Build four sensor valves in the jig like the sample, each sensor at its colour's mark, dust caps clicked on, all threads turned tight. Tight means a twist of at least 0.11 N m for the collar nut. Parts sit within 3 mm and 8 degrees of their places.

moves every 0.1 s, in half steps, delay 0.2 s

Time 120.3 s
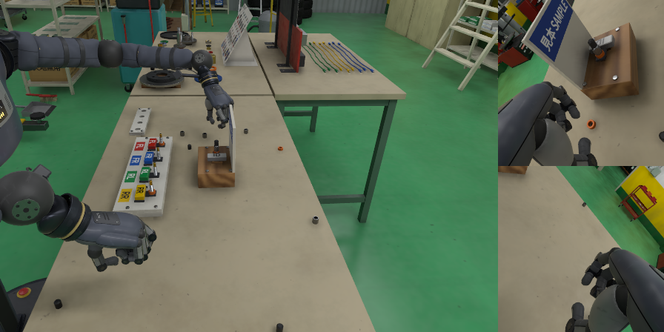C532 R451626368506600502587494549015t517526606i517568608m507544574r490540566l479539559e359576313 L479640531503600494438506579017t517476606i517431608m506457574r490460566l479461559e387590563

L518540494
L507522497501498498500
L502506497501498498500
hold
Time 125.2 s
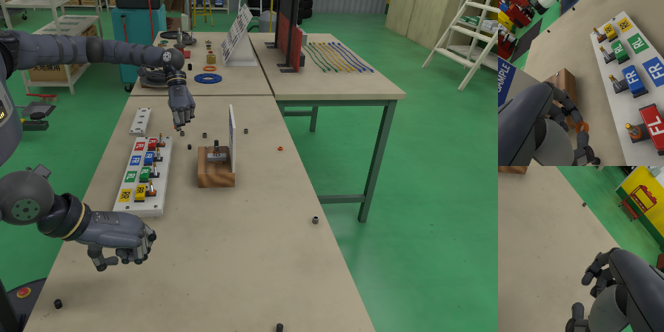C532 R450626368506600503587494549015t517526606i517568608m507544574r490540566l479539559e359576313 L444636514502600495471505595005t518467606i518440609m506455563r490458556l478459551e369591576

L468510429498506499500
L476510450498504499500e509504494
L486506473e507496497
L495502490e504498498
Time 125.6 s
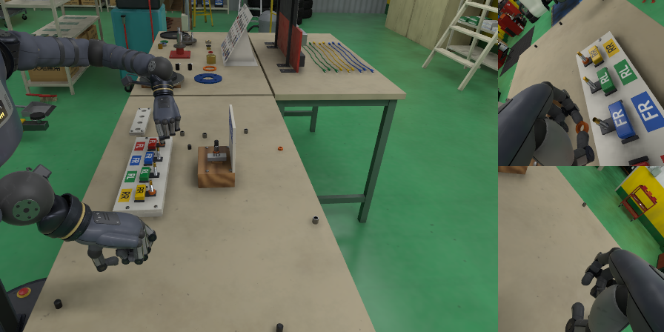C532 R451626368506600503587494549015t517526606i517568608m507544574r490540566l479539559e359576313 L438638500502600495475505597005t518467606i518440609m506455563r490458556l478459551e371593574

hold
hold
hold
L496506500
L494512499t498498499r500499500
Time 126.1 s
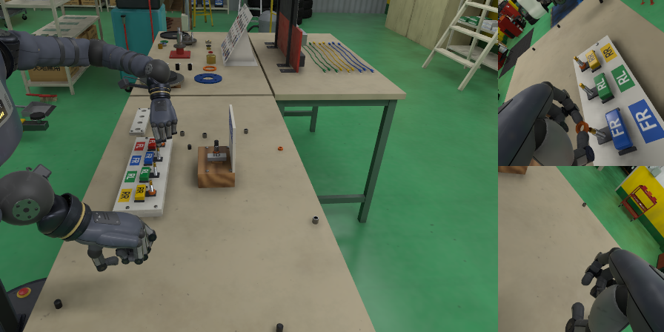C532 R451626368506600503587494549015t517526606i517568608m507544574r490540566l479539559e359576313 L437639497502600495476506597005t518467606i518440609m506455563r490458556l478459551e372592574

L496516500
L497518501
L500520500
L500522500
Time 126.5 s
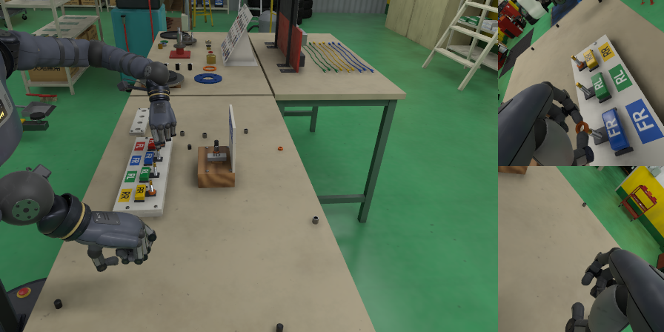C532 R450626368506600503587494549015t517526606i517568608m507544574r490540566l479539559e359576313 L436641497502600494476506597005t517468606i518440609m506455563r490457556l478459551e371593574

L500526500
L500528500
L500526500
L500522500
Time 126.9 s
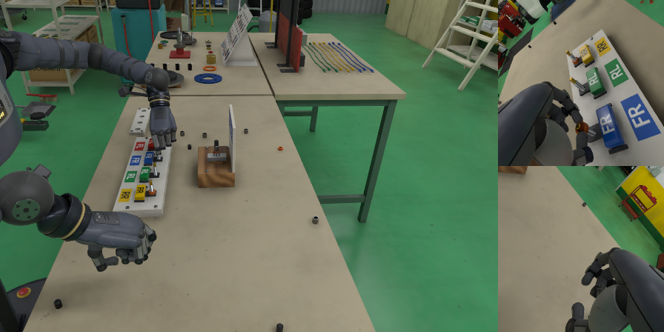C532 R450626368506600503587494549015t517526606i517568608m507544574r490540566l479539559e359576313 L436646497502600494476506597005t517468606i518440609m506455563r490457556l478459551e371595573

L500516500
L500510500
hold
hold
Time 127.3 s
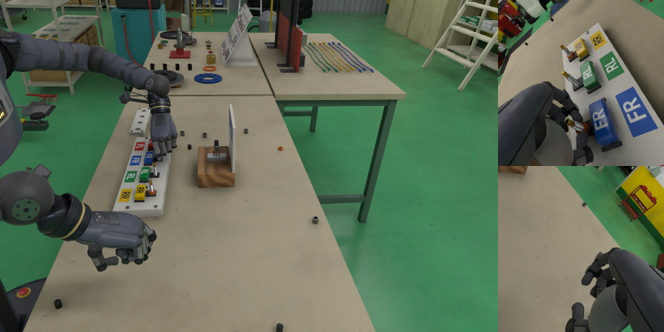C532 R451626368506600503587494549015t517526606i517568608m507544574r490540566l479539559e359576313 L436650497502600494476506597005t517468606i518440609m506455563r490457556l478459551e370598573

L500500500500502500500i501505498
Lt500499499i500502499
Lt500501500i500499500
L500500500500498500500t500503500i500498500
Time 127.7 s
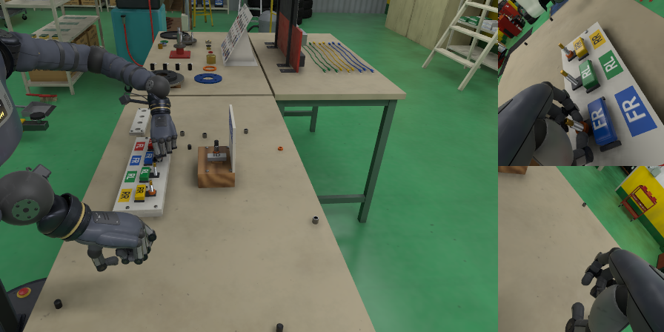C532 R450626368506600503587494549015t517526606i517568608m507544574r490540566l479539559e359576313 L436651497502600494477506597005t517468606i519440609m506455563r490457556l478459551e371598572

L500492500t500504500i500497499
L499478502t500505502i500496500
L500456500t500506500i499492500m500501505r500501502l500501501
L503438502499498502500t500504500i499494500m500502507r500502506l501502505e505468508
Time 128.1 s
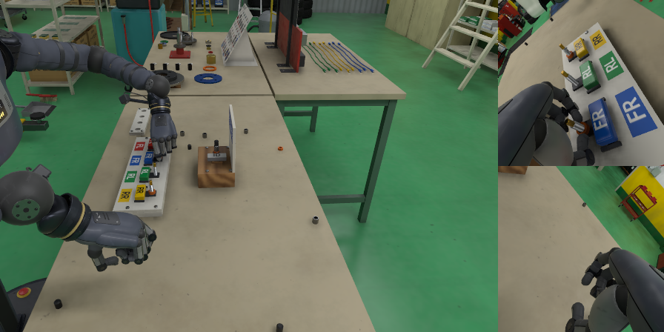C532 R451626368506600503587494549015t517526606i517568608m507544574r490540566l479539559e359576313 L436650497502600494476506597010t517471606i518437608m506455563r490457556l478459551e371598573

L514424516501488503500m500501509r500501504l500501504
L531422533502476501500m500500506r500501503l500501503
L551442555500466500500m500499504r500500502l500500502
L569470571500458500500
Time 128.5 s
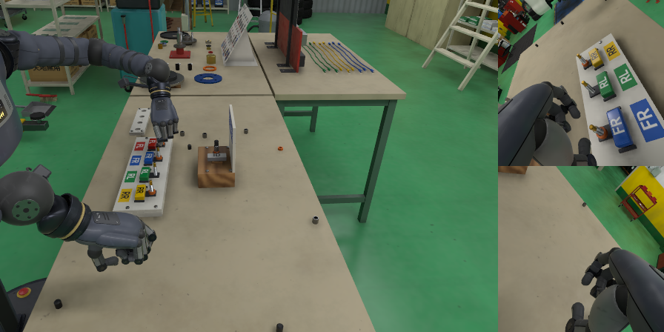C532 R450626368506600503587494549015t517526606i517568608m507544574r490540566l479539559e359576313 L439634501501600495468505594017t517476607i517431608m506457572r490459561l478460555e371590575

L578488576500452500500i500500499r500500502l501500502
L580496572500448500500m500500501r500500502
L584500566501444498500r500500502l500500502e512486496
L590500555501444498500r500500502l500500502
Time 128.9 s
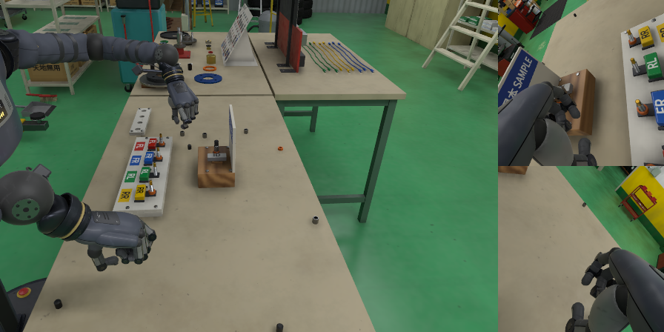C532 R451626369506600502587494549015t517526606i517568608m507544574r490540566l479539559e359576313 L453630514503600495442505581017t517476607i517431608m506456573r490459563l478461557e370588575

L597500541501444498500
L603502528501444498500
L607502514501448498500r500501501
L607502505501452498500e574488440
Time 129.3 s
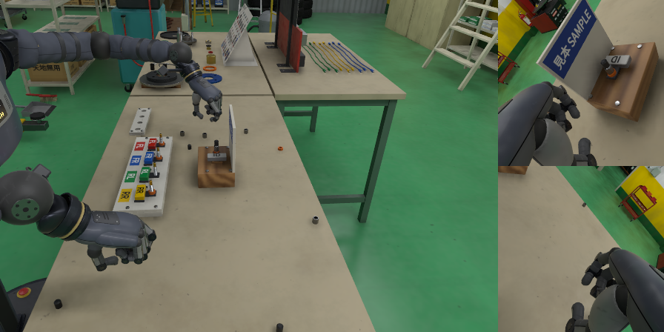C532 R450626368506600502587494549015t517526606i517568608m507544574r490540566l479539559e359576313 L475630526504600497411505546017t517476607i517431607m506456574r490459565l478461559e379585570

L602506499503458499500
L590512499503466499500
L567516499501478498500
L542514500502486497500
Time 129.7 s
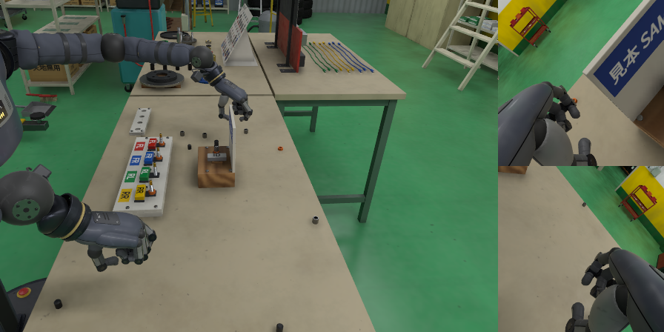C532 R451626368506600502587494549015t517526606i517568608m507544574r490540566l479539559e359576313 L494631526504600498402505520017t517476607i517431607m506456574r490460566l478461560e391584560

L519510500
L505504499
hold
hold
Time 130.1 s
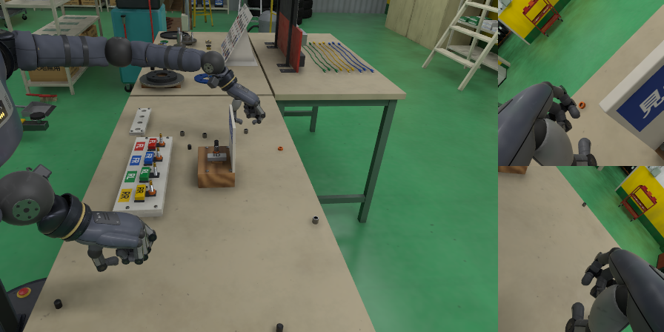C532 R451626368506600502587494549015t517526606i517568608m507544574r490540566l479539559e359576313 L502633526505600499401506511017t517476607i517431607m506456574r490460566l478461560e398584551

B504500500
B516500500
B532500498
L509508505499500502500 B545499493
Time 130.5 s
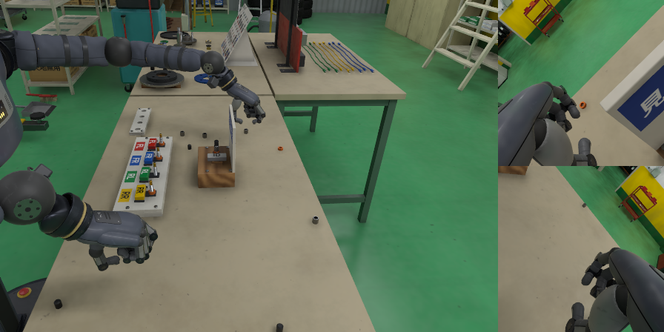C532 R452626369506600503587493549015t517526606i517568608m507544574r490540566l479539559e360576313 L502633527506600500401506511017t517476607i517431607m506456574r490460566l478461560e398585551

L511510502 B552499492
B551499494
B543499495
R493496500500500500500 B529499495
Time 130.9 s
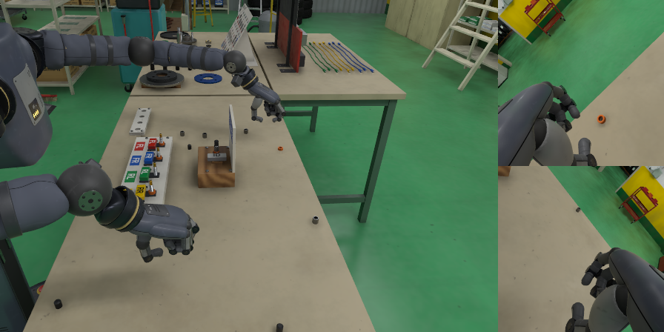C532 R472627375506600503587494550015t517526606i517568608m507544574r490540566l479539559e378576318 L522634534505600499401505510017t517476607i517431607m506456574r490460566l478461560e414585556

B513499496
hold
hold
hold
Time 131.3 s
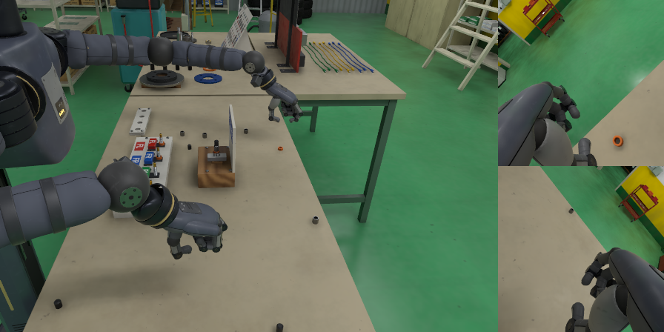C532 R480627376505600502587494548015t517526606i517568608m507544574r490540566l479539559e389576320 L533633534505600499401505512017t517476607i517431607m506456574r490460566l478461560e429585558

hold
hold
hold
hold
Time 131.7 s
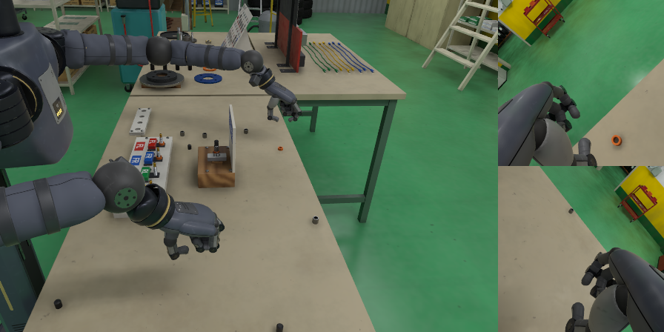C532 R480626376506600502587494549015t517526606i517568608m507544574r490540566l479539559e389576320 L532633534506600499401506511017t517476607i517431607m506456574r490460566l478461560e428585558

hold
hold
L498510499 B500500500
L498518496
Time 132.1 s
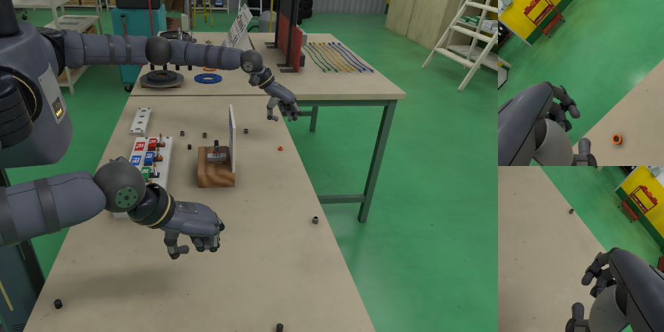C532 R480626376506600503587494549015t517526606i517568608m507544574r490540566l479539559e389576321 L532633534506600499401506511017t517476607i517431607m506456574r490460566l478461560e428585559

L497534498
L498548499
L498558499
L498556499
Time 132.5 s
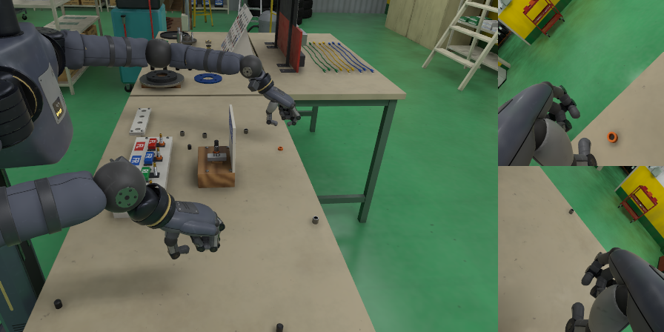C532 R480626376506600503587494549015t517526606i517568608m507544574r490540566l479539559e389576321 L531638534506600499401506511017t517476607i517431607m506456574r490460566l478461560e428587558

L500544500
L500528500
L500514500
hold
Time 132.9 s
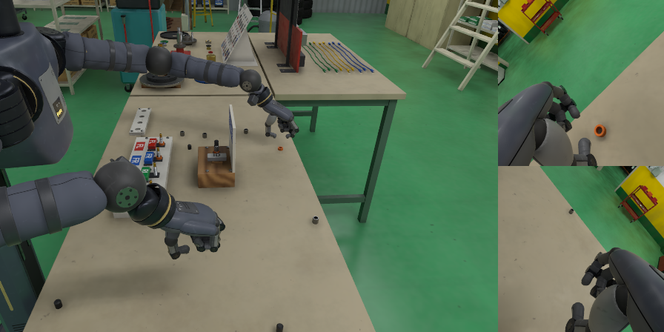C532 R480626377506600503587494549015t517526606i517568608m507544574r490540566l479539559e389576321 L531649534505600499401506511017t517476607i517431607m506456574r490460566l478461560e427592557

hold
hold
L501512494
L504524486
L502530485
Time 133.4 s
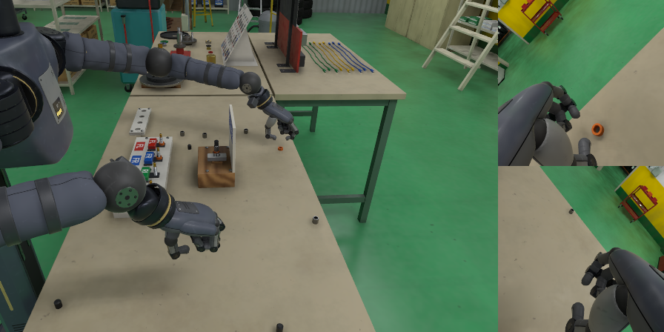C532 R480626377506600503587494549015t517526606i517568608m507544574r490540566l479539559e389576321 L531651533506600499401506511017t517476607i517431607m506456574r490460566l478461560e428594556

L501528491
L499524497
L500518500
L500510500
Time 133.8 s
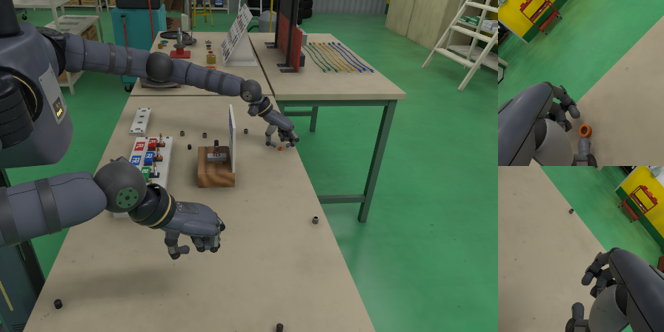C532 R480626376506600503587494549015t517526606i517568608m507544574r490540566l479539559e389576321 L532656531505600499401505511017t517476607i517431607m506456574r490460566l478461560e428596554

hold
hold
Lt501495500i500505501
hold
Li500505500
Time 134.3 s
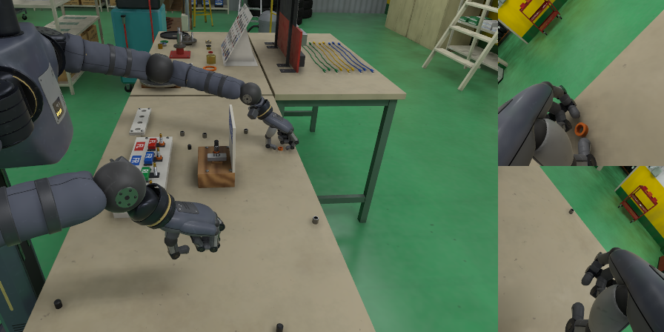C532 R480626376506600503587494549015t517526606i517568608m507544574r490540566l479539559e389576321 L532658531506600499401506511017t517476607i517431607m506456574r490460566l478461560e428597553

Lt500498500i501506500
Li501506500
Lt500498500i501505500
Lt500497500i500506500
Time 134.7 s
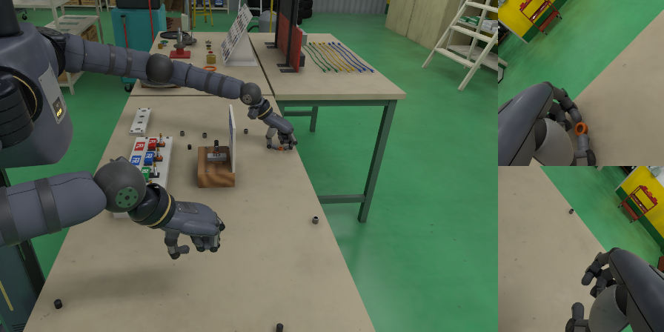C532 R480626376506600503587494549015t517526606i517568608m507544574r490540566l479539559e389576321 L532658531506600499401506511008t518471607i518438608m506456574r490460566l478461560e428597553

Lt500500499i500502499
Lt500498498i500503497m500500498r500499498l501500498
Lt501496498i501504497m500500497r500500497
L500496500t501495498i501505498m500500497r500500497l501500497
